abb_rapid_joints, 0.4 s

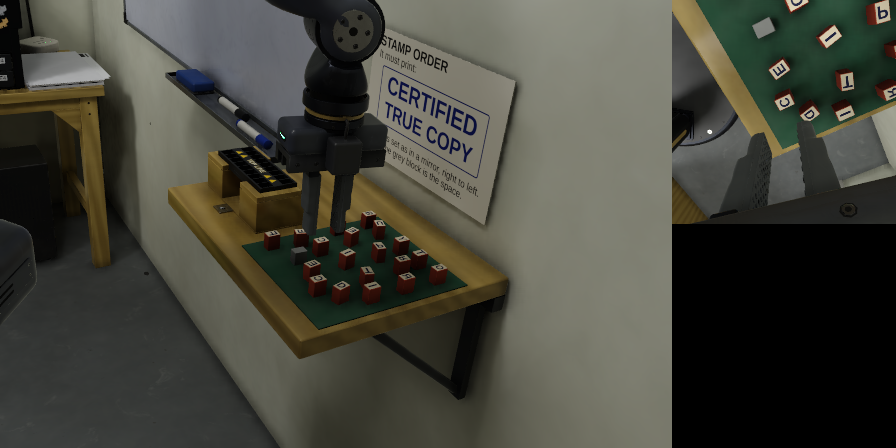R joints 71 38 90 0 52 -98, 203 -422 935, -1 0 -100, 45 -89 -1, 23. Torso joints 528. Base. Camera -500 -464 1304, 88 3 -47, 9 -99 9
MoveAbsJ [71.2,37.9,90.1,-0.4,52.2,-97.9], vmax, fine, tool0;
g_MoveTo 23.2;
Set_torso [528.1];
Set_base [0.0,0.0,0.0];

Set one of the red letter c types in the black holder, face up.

MoveAbsJ [70.7,42.9,91.3,0.2,45.9,-106.8], vmax, fine, tool0;
Set_base [0.1,0.1,0.0];
